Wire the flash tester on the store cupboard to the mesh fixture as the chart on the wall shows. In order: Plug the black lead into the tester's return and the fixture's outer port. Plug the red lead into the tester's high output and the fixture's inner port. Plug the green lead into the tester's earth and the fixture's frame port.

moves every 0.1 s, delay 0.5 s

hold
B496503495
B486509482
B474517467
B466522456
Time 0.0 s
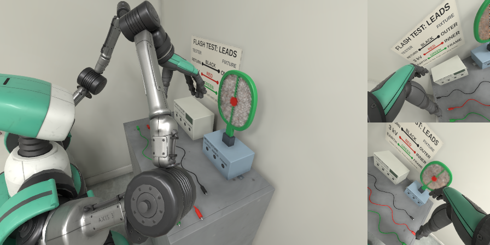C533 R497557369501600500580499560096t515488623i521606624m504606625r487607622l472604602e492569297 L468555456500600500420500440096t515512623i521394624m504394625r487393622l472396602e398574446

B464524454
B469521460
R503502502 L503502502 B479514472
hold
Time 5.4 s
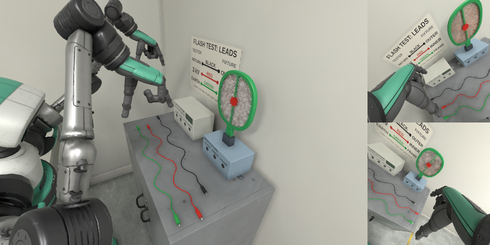C533 R478553349501600500589499546072t515488623i515605624m506544575r490540566l478539560e460565278 L465550440501600500411501454072t515512623i515395624m506456574r490460566l479461560e393569440

R500483500e496482498 L500483500e500483494
R500483500e497483498 L500483500e500483495
R500481500e497481499 L500481500e500480493
R501480500e496480499 L501480501e500480492
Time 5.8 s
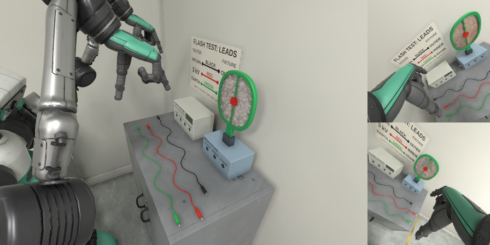C533 R477541349501600500589499546072t515488623i515605624m506544575r490540566l478539560e458554279 L464538439501600500411501454072t515512623i515395624m506456574r490460566l479461560e393559435

R502483500e497482499 L501483501e501483493
R502487501e498484498 L502487501500500501500e502486495
R501492502500500501500e500488497 L502493501e503492497
R501498501e500495499 Le503499499
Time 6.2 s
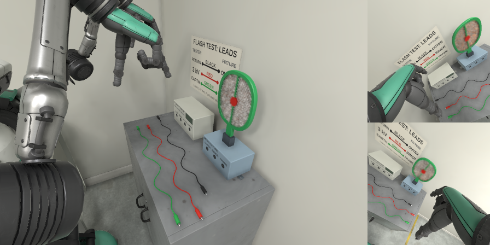C533 R477533349501600500589499546072t515488623i515605624m506544575r490540566l478539560e456546279 L464530440501600500411501454072t515512623i515395624m506456574r490460566l479461560e393550432

hold
hold
L500498500
hold
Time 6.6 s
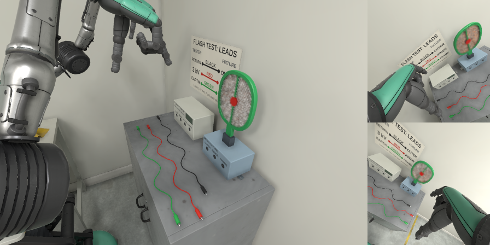C533 R478527349501600500589499546072t515488623i515605624m506544575r490540566l478539560e455539278 L465524440500600500411500454072t515512623i515395624m506456574r490460566l479461560e394544430

hold
hold
hold
hold
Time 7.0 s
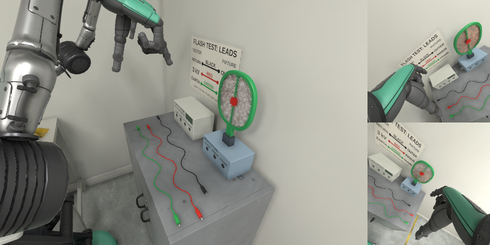C533 R479528349500600500589500546072t515488623i515605624m506544575r490540566l478539560e455539278 L465525440500600500411500454072t515512623i515395624m506456574r490460566l479461560e394545430

L500499500
hold
hold
hold
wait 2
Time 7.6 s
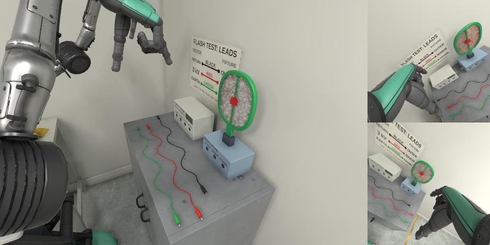C533 R478528349500600500589500546072t515488623i515605624m506544575r490540566l478539560e455539278 L465525440500600500411500454072t515512623i515395624m506456574r490460566l479461560e394545430

R500501500i500497501 L500501501i500502501
R504510501498500499500t500506501i500489501e499500494 L499511505502500501500t500494502i500512502
R508522503496500497500t500511501i500484499e497499488 L498523510504500502500t500489502i500517499
R511534505494500496500t500512501i500486496e496499485 L498536516506500503500t500489501
R514541506492500496500t500511500i500488489e498502488 L498544520507501504500t500489500i500510491
R516545506492500496500t500510494i501488484e503508494 L498547521508501505500t500492496i501510484
R516546506492501496500t500512486i501489487e506512498 L498547521508500505500t500490491i501511486
R516546506492501496500t501512483i501490493 L497547521508500504500t500488483i501510491
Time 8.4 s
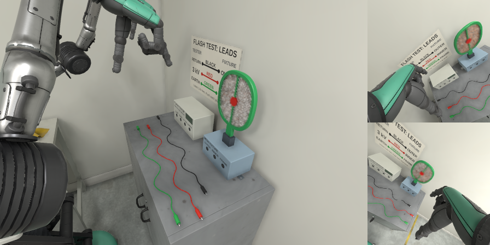C533 R480531349501600498589500546065t515491624i515598625m506544575r490540566l478539560e455539276 L464528441499600502411500454066t515510624i515402626m506456574r490460566l479461560e394549433

R516546506492500495500t501510487i501490498 L497547521508501504500t500490485i501510497
R515546506492500495500t501511494i500495500 L497548521508501505500t501489490i501506499
R515546506492500496500t501511498i501495500 L497547521508501505500t501489496i500505500e481526513
R516546506492500496500t500505499i500498500 L497548521508501504500t501491499i500501500e480524512
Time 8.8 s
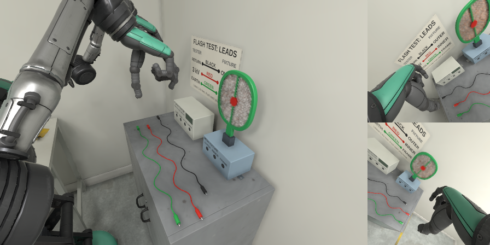C533 R485546351506599488589500546043t515504624i516581615m506544575r490540566l478539560e455541273 L464544449495599512411501455045t515497624i515418617m506456574r490460566l479461560e392561440

R516546506491500495500 L497548521508500504500t500497499i501507498m500500499r500499499l500500499e480523510
R515546506491501495500t500499500 L497547521509500504500t500504500i500502500m500501500r500499500
R515547506492501495500t500502500 L497547521509501504500t500499500m500501500
R515546506492500495500t500503500 L497547521508501504500t501497500m500500501r500500501
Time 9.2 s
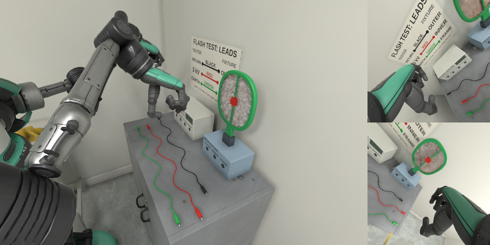C533 R492566353512596476589500545023t517518607i517569608m506544575r490540566l478539560e458547274 L463564459488596524411501455026t516484608i517430607m506456574r490460566l479461560e385575446

R515546506492500495500t500502499i500497499m500500499r500500499 L497548521508500504500
R516546506492500496500t500501500i500499500m499500500r500499500 L497548521508500504500t501496498i501505498m500499499r500500499
R516546506492500496500t500502499i500497499m500500499r500500499 L497548521509501504500t500499500i500499500m500499500r499500500
R516546506492500495500t501501501i500501501m500500501r500500501 L498548521509501504500i500499500l500500501
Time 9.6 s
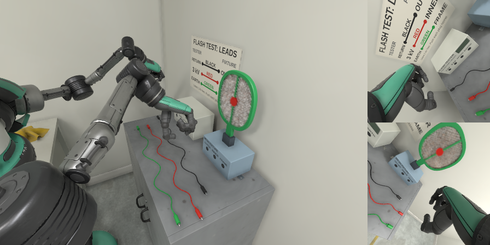C533 R501589356518591462590501544017t517523606i517568608m506544575r490540566l478539560e461554280 L461587470482591538410501456018t517478606i517434607m506457574r490460566l479461559e375588452

R516546506492500495500 L497548522508501504500m500500501r500500501
R515546506492500495500m500500501 L497547522508500504500
R515546505492500495500 L497547521508500504500e495510498
R514542505493500496500 L498543518508501503500
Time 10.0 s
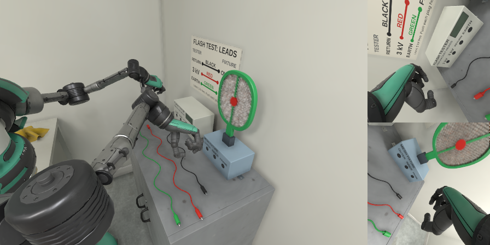C533 R508609358523584451590501543013t517526606i517566607m506544574r490540566l478539560e463561288 L460608480477584549410500456012t518473606i518435607m506456574r490460566l479461559e369595452

R512536504494500497500 L497537516507501502500
R508526504496500497500 L498527510505501502500
R505518502497500498500 L499517507
R503509501 L499509503502500500500
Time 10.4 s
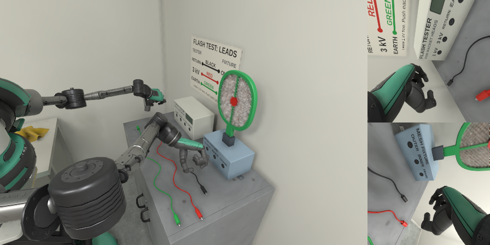C533 R515628360528575440590500543013t518527607i517567608m506544575r490540566l478539560e464569299 L459628489472576559410500457014t517473606i517433607m506456575r490460567l479461560e366601451

R501503500 L499503501
hold
hold
L500499500
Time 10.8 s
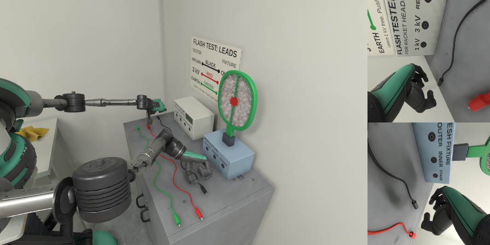C533 R520642362531569434591500542013t518527607i517567608m506544575r490540567l478539560e462576307 L458642496469569565409500458014t517473606i517433607m506456575r490460567l479461560e366604450

hold
hold
hold
hold
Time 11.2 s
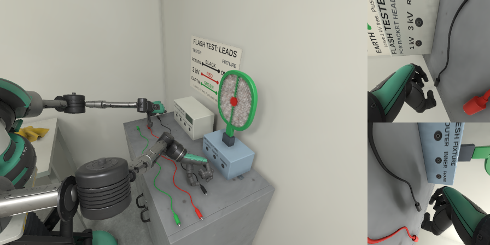C533 R520644362531568434591500543013t518527607i517567608m506544575r490540567l478539560e462577308 L458644497469568566409500458014t517473606i517433607m506456575r490460567l479461560e366605450

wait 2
R499509500500501499500 L502507502
R499518499 L505514504
R499520499500501500500 L504517503
R500515499 L502515502500501500500
R499512500 L500512500
R500507500 L499508499
R499504500 L500504499
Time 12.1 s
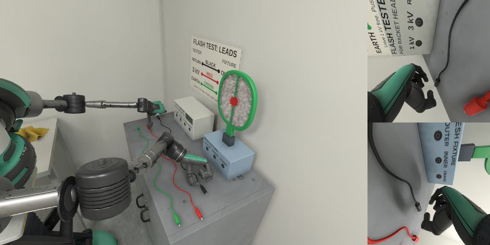C533 R520646362531568434591500542013t518527607i517567608m506544575r490540567l478539560e462579309 L459646497469568566409500458014t517473606i517433607m506456575r490460567l479461560e367606449

hold
R500503500
Rt501499500i500500499
hold
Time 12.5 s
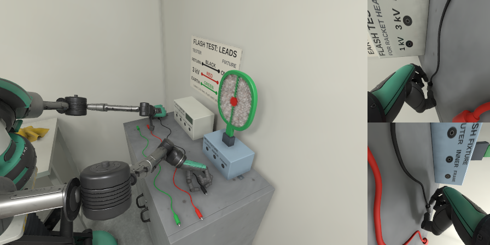C533 R520653362530568433591500541013t517527607i517567608m506544575r490540567l478539560e461582310 L460652498470568566409500458014t517473606i517433607m506456575r490460567l479461560e368607448

hold
R500501500t501502500i500497500 Lt501497500i500503500
R499500501t501504501i500496501 L500500501t501495500i501505500
hold
R500500500t501504500i501495500 Li500505500
Ri501495500 L500500500i500505500
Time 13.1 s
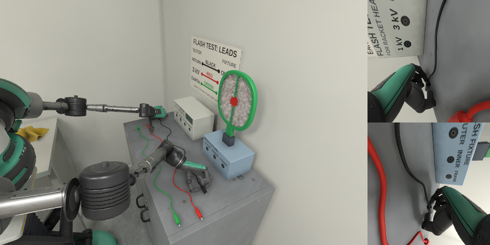C533 R520653362530568433591499541013t516527606i517567607m506544575r490540567l478539560e461582310 L460652498470569566409500458014t517473606i517433607m506456575r490460567l479461560e368607447

Ri501495500 Lt500499500
Rt500502500i500495500 Lt500498500i500505500
Rt500502500i500495500 Lt500497500i501505500
Rt500503500i500497500 Lt500498500i500501500
R499500500t501503498i501496497m500500499r500500499 L499500500t501493496i501507496m500500498r500500498l500499498
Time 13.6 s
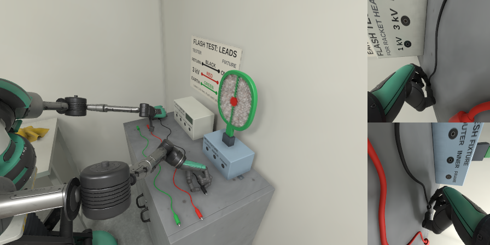C533 R520653362530568433591499541007t517531606i518563608m506544575r490540567l478539560e461582310 L460652498470569566409500459007t517468606i518438608m506456575r490460567l479461560e368607448

R499495500500499500500t502512493i503488492m500500497r500500497l501500498 L500495499500501500500t502485491i503515490m500500497r500500497l501500497
R499489501500496500500t503519488i505481486 L501488498500503500500t502482489i504518488
R500484503500492500500t502516491i503484490m500500497r500500497l501501497 L503483496500507500500t502486492i503514491m500500497r500500497l501499497
R499483506500488500500t501512494i501486493m500500497r500500497 L504483493500512500500t501489495i502512494m500500497r500500497l501500497
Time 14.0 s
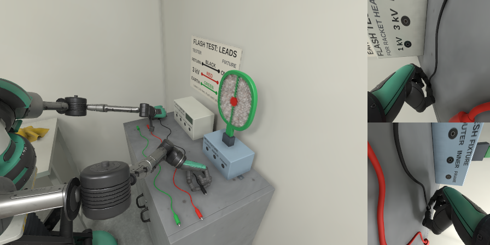C533 R520653362530568433591499541003t517533607i518559608m506544575r490540567l478539560e461582311 L460652498470569566409500459003t517467607i518441608m506456575r490460567l479461560e368607448

R498483508500485500500t501510495i502489494m500500497r500500497l501500497 L505483491500515500500t501490495i502511494m500500497
R498483511500482500500m500500497r500500497l500500498 L507484489500517500500m500500497r500500497l500500498
R497486512500481501500t500510494m500500497r500500497l500500498 L509486487500517500500m500500497r500500497l500500498
R496490513500482501500t500511494i502488493m500500497l500500498 L509489485499517500500t501489494i501512493m500500497l500500498e488491507
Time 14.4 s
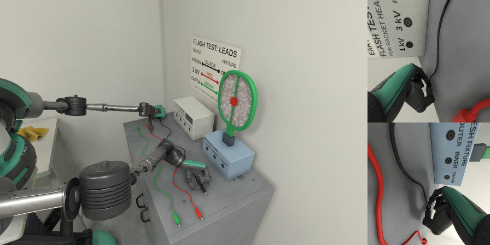C533 R520650363533568435589499545002t518534606i519559608m506544572r490540564l479539558e462579308 L460649497472568567408500461002t518466606i519441608m506456572r490460564l479461557e366606449

R495493514500482500500m500500497r500501497l500501498 L509492483499518500500t501490495i501511494m500500497r500499497l500499498e489491506
R495495515500481500500i502489494m500500497l500501498 L509495482499518500500t501487493i502513492m500500497e490494505
R495497515500481500500t500510494m500500497r500501498l500501498 L509498481500518499500t501485492i503515491e492495504
R494499515500481500500t501512494i503488493m500501498r500501498 L509499481500517499500t501487493i503513492m500499498r499499499l500499499e493496503
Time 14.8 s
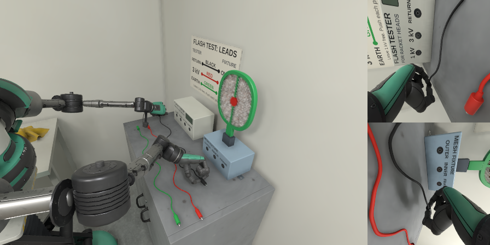C533 R520643367548568444576499565002t518534606i518558608m506544568r490540561l479540555e464573301 L463642493488568572401500483002t518466606i520442608m506456568r490460560l479461554e360603452

R495498515501481500500t501514492i503486491l500501499 L510498481499517500500t502485491i503515490r499499499
R495499515501481501500t501516491i503484490m500501499r500501499 L509499481499517500500t502483490i504517489l500499499
R495499514500482500500t502518490i500483488r499502499 L510498482500518499500t501485491i503515490r500499499
R495499514500482500500t503520488i503480486 L510498482500518500500t501482490i504517489
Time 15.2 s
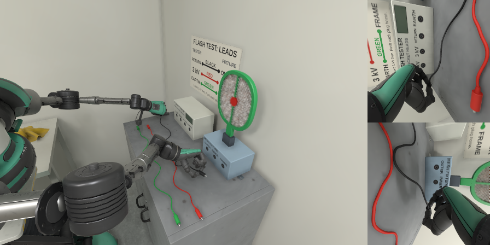C533 R518640374561568459556500583002t518534606i518558608m506544565r490541558l478541552e464570297 L468639486507568573400500510002t518466606i519442608m506456564r491459557l479460552e356600455

R495499515500481500500t504522486i505479484 L509499483499517500500t501480488i504519487r500499499
R496498515500481501500t503520487i504480486 L509498483499517500500t502478486i504520485
R496499514500481501500t503522485i505479484 L510499483499517500500t503477485i505521484
R496499514501481500500 L510498483500518500500
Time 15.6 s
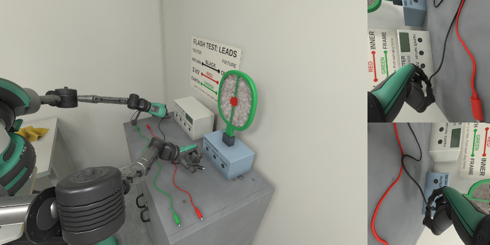C533 R516639381570568478531500595002t517534606i519558608m506545563r490542556l478542551e464569293 L473639477525568569406500535003t518466606i518442608m506455563r490458556l478459551e355599456

R496499515501481500500 L510498483500518500500
R496499515500482501500 L510498483500517500500
R496499516500482501500 L510499482499517500500
R497499515500483500500 L510499484499516499500
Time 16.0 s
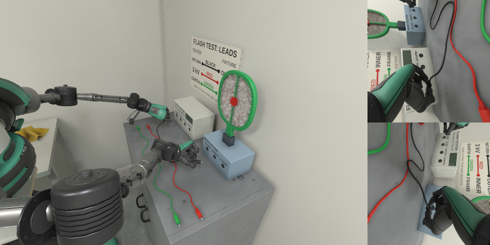C533 R515639388573568497503500600002t518534607i518558609m506545562r490543556l478542551e464567292 L478638469542569560418500558003t518466606i519442608m506455563r490457556l478458551e356596456

R499499513500486500500 L511500488500513499500
R501501511500489500500t502519488i504482487l500500499 L510502491500510500500
R504504510500492500500t501514491i503485490m500501499r500501499 L511504495500508500500t501479486i505520486
R506507508500495501500t501510494i502489493 L511506498500505500500t500483489i503516489m500499499r500499499
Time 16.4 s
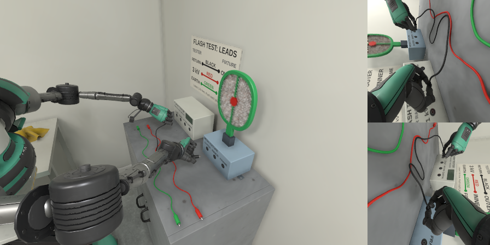C533 R513639396571568518476500597002t518534607i518558609m506545562r490543556l478542551e464564295 L483638461556569547436499577003t519466607i518442608m506455563r490457556l478458551e360595456

R508508507500497501500 L511507501500503500500t500487492i503512492m500499498l500499499
R508507506 L509507503t499489494i502510494m500500499
R505504503 L505505503t500490494
Lt501491495i498511493l500500501
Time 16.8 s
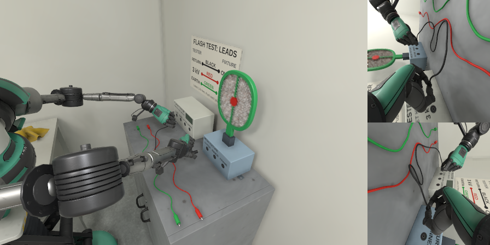C533 R513639402566568531457500590002t518534607i518558609m506545562r490543556l478542551e462562302 L488638456563569536451500587003t519466607i518442608m506455563r490457556l478458551e365598453

hold
hold
R500500500m500499501r500499501l501500501
hold
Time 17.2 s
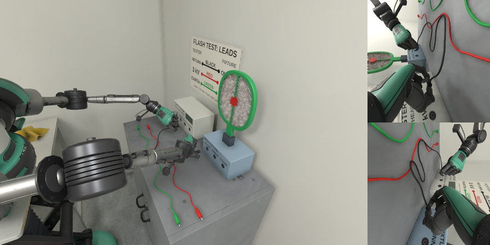C533 R516642405564569534454500589003t518534607i518558608m506546562r490544555l478542550e462564307 L492641457565569533455500589002t517465606i521442608m506454561r490456555l478457550e370600450

L501500500
R504499501 L504499502
R508498503 L507499503
R509498504 L508499503
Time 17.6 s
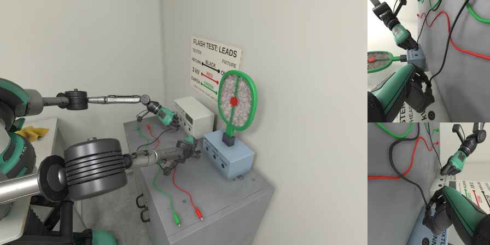C533 R516642405565569534454500589003t518534607i518558608m506546562r490544555l478542550e462564307 L492642457565569533454500589003t517466606i518442608m506455562r490456555l478457551e370600450

R509498504 L508500504500500501500
R508498504 L507499504
R506498503500500499500 L506499503
R504499503 L504499502
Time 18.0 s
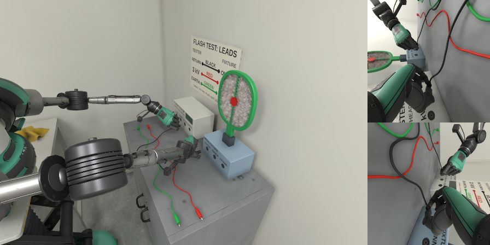C533 R517642405565569534454500589002t518534607i518558608m506545562r490543556l478542551e461564309 L493641457565569533454500589003t517466606i518442608m506455562r490456555l478457551e372600449

R504500501 L503499502
R503500501 L503499502
R503499501 L503499501
R503499502 L503499503t502489494i502512492m500500501r500500501l501501500
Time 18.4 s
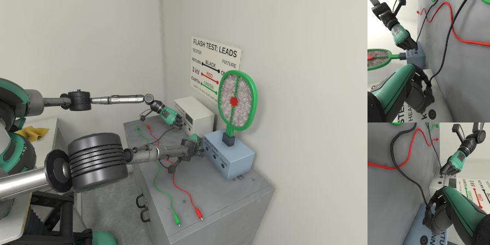C533 R521642407565569534454500589002t518534607i518558608m506545562r490543556l478542551e460565313 L497642459564569533455500589003t517466606i518442608m506455562r490456555l478457551e376599447

R504499502 L504499503t502486493i503514491
Rt500513493i503487492 L503499503t502484491i504516489
Rt500515491i503485490 Lt501482489i504518488
Rt500517490i504483489 L502500503t502479488i505519487
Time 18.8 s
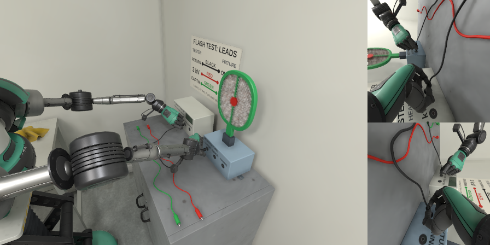C533 R523642408565568534454500589002t518534607i518558608m506545562r490543556l478542551e460566314 L498642459564569533455500589003t517466606i518442608m506455562r490456555l478457551e378599446

Rt500520488i504481487 Lt502477486i505521485
Rt501522486i504480485
Ri505479484
R503500501t501523485
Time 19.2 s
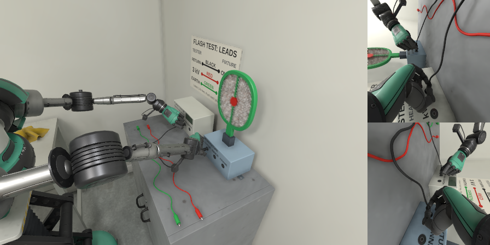C533 R523641408565568534454500589003t519534606i518558608m506545562r490543556l478542551e459566315 L499641460564569533455500589003t519466606i518442608m506455563r490457556l478458551e379599445

R504500501 L503500504
R506500501 L504500506
R508500501 L505500507
R509500502 L506500508
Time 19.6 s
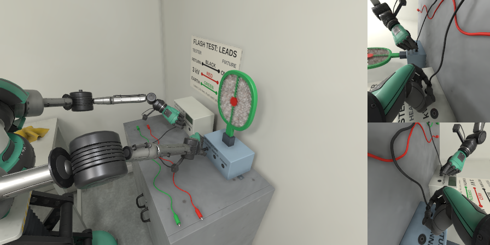C533 R523641408565568534454500589002t519534606i519558608m506545562r490543556l478542551e459566315 L499641460564569533455500589003t519466606i518442608m506455563r490457556l478458551e379599445

R510500503 L507500509
R511500503 L508500509
R510500502
hold
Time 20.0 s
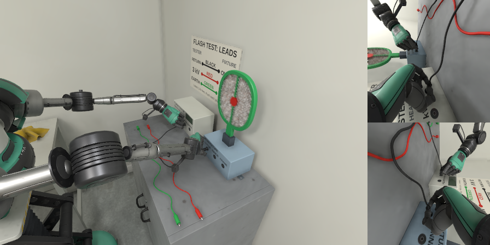C533 R524641408565568534454500589002t519534607i518558608m506545562r490543556l478542551e459567316 L499641460564569532455500589003t519466607i518442607m506455563r490457556l478458551e380599444

R505500500 L503500506
R503500500 L501501504
R501500500 L500501503
R500500500 L499501501e495498504
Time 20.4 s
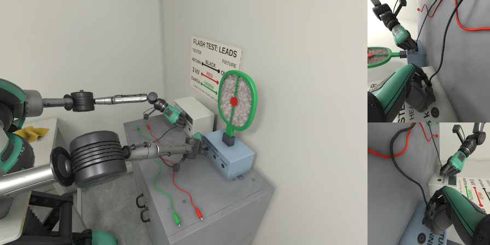C533 R525641409565568534453500589002t519534607i518558608m506545562r490543556l478542551e459568318 L500641460564570532455500589003t520466607i519442607m506455563r490457556l478458551e382598443

R499500500 L499501501e496497504
L499501501
Rt500519488i504482488r500501499
Rt499515491i503485491m500501499r500501498l500501499
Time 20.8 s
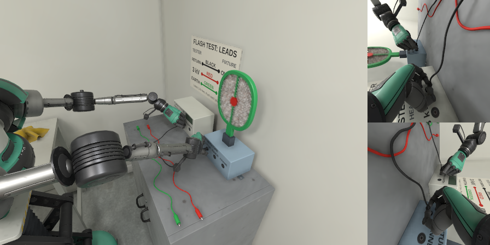C533 R525641409565568534454500589002t519534607i518558608m506545562r490543556l478542551e459567317 L500641460565569532455500589003t520466607i518442607m506455563r490457556l478458551e381599444

Rt498510494i502489494
Rt499510494r500500499
Ri502489493l500499500
hold
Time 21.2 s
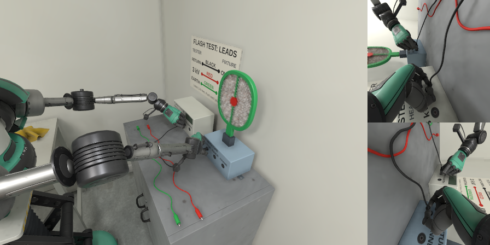C533 R525641409565568534454500589002t519534607i518558608m506545562r490543556l478542551e459567316 L500641460564569533455500589003t520466607i518442608m506455563r490457556l478458551e381598445

hold
R499499500
hold
Rt500512493i503488492m500499501r500500501l501500501
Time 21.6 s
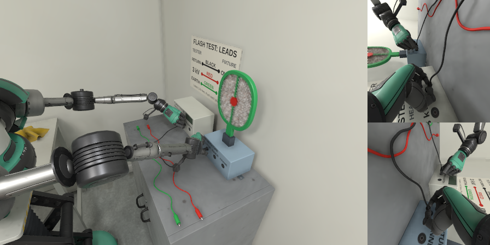C533 R525642408565568534454500589003t518534607i518558608m506546562r490544555l477542550e459567316 L500641460564569533455500589003t520466607i518442608m506455563r490457556l478458551e381598445

Rt500511494i503489493
Rt500513493i502487492
Rt501515491i498487491
Rt502517490i500485489
Rt502513493i502487491m500501499r500500499l500500499
Rt501507497i501493496 Lt500488493i502512493
Rt499500500i499500500m500499500r500500501l500500501 Lt500501500i500501500
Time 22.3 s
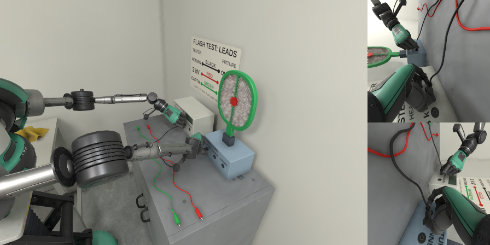C533 R525641408565568534454500589002t517534606i523557608m506545562r490543555l478542551e459567316 L500641460564569533455500589003t520466607i518442608m506455563r490457556l478458551e380598445

Rt499499500i498501500m500499501r500500501l500500501 Li500499500
Rt499498500i499502500 Lt500502500i500498500
Rt500497500i500502500 Lt501502500i500498500
Rt500497500i500503500 Lt501503500i500497500
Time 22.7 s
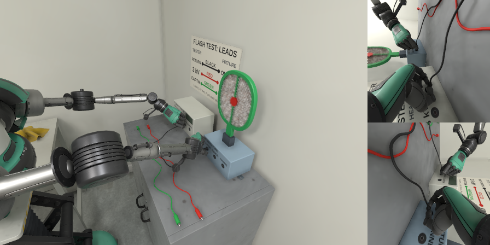C533 R525641408565568534454500589002t516534606i521558609m506545562r490543555l478542550e459567316 L500641460564569533455500589003t520466607i518442608m506455563r490457556l478458551e380598445

Rt501495500i499506499m500499504r500499502l501498502 Lt499503500i499495500m500501504r500502503l500501503
Rt501497500i499504499m500498507r500498506l500499503 Lt498502500m500502507r500501503
Rt502500500m500498508r500499504l501499504 Lm500501508r500502506l501502506
Rm500500506r500497504l501499503 Lt498501500i500500499m500500507r500501504
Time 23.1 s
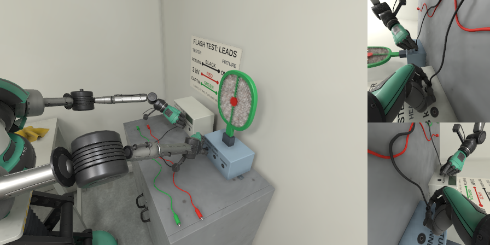C533 R524641409565568534454500589004t515532607i519559609m506545563r490543556l478542551e459567316 L500641461564569533454500589005t520467607i518440608m506455563r490457556l478458551e380598445

Rm500501505r500498504l501498504 Li500501500m500500505l500500503
Rr500499505 Lr500500502l500500502
R498496499 L498496499r500500502l500500502
R496489497500501500500l500500502 L496489498500499500500l501501502
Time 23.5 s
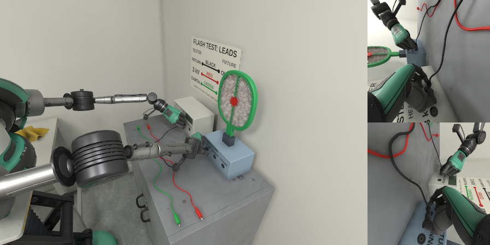C533 R524641409565568534454500589011t516528606i518564608m506543568r490542560l478540553e459567316 L500641461564569533454500589010t519470607i517435608m506457568r490458559l478459553e380598445

R493483492500504500500 L490483497500495500500r500500502
R488480485500509500500 L482479495500491500500
R486481479500514500500 L476481495500487500500
R487485475500517500500 L475486496500484500500r500501501
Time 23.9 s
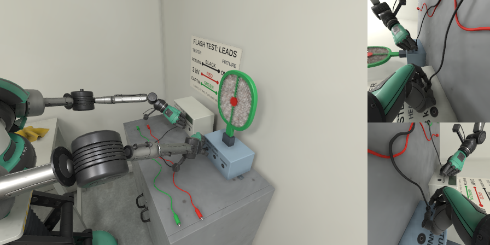C533 R524641409565568534454500589009t517529607i518565608m506543574r490540565l479539558e459566316 L500641461564569533455500589010t518471607i517435608m506457573r490459563l478460558e380598445

R491492473500518500500e505495468 L478493498499482500500e484491510
R496497474500518500500e504501474 L481499500499482500500e482492508
R499501475500519500500e502502480 L483501503500482500500
R498504475500519501500 L484503504500481501500
